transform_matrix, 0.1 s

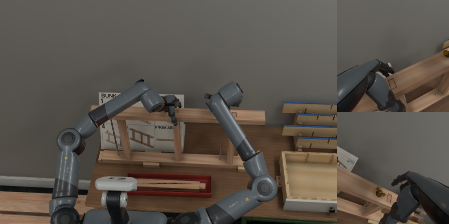R 610 -357 423, -1 0 -100, 98 -22 -1, 60, tips 17 -6 123, 28 97 125, 6 44 75, -13 40 67. L 634 -132 354, -1 -32 -95, -100 1 1, 82, tips 17 1 124, 28 -98 125, 6 -98 125, -13 -41 66. Base. Camera -587 -267 1692, 68 9 -73, 9 -100 -5
right matrix: 0.215 0.976 -0.008 0.610 0.977 -0.215 0.002 -0.357 0.000 -0.008 -1.000 0.423; gripper: 0.060; thumb: 0.017 -0.006 0.123; index: 0.028 0.097 0.125; middle: 0.006 0.044 0.075; ring: -0.013 0.040 0.067
left matrix: -0.009 -1.000 -0.013 0.634 -0.949 0.012 -0.316 -0.132 0.316 0.010 -0.949 0.354; gripper: 0.082; thumb: 0.017 0.001 0.124; index: 0.028 -0.098 0.125; middle: 0.006 -0.098 0.125; ring: -0.013 -0.041 0.066
base: 0.000 0.000 0.000

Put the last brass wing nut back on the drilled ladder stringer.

right matrix: 0.215 0.977 -0.008 0.610 0.977 -0.215 0.002 -0.357 0.000 -0.008 -1.000 0.423; index: 0.028 0.098 0.125; middle: 0.006 0.044 0.074
left matrix: -0.008 -1.000 -0.013 0.634 -0.949 0.012 -0.316 -0.132 0.316 0.010 -0.949 0.355; gripper: 0.079; index: 0.028 -0.094 0.125; middle: 0.006 -0.095 0.125; ring: -0.013 -0.041 0.067
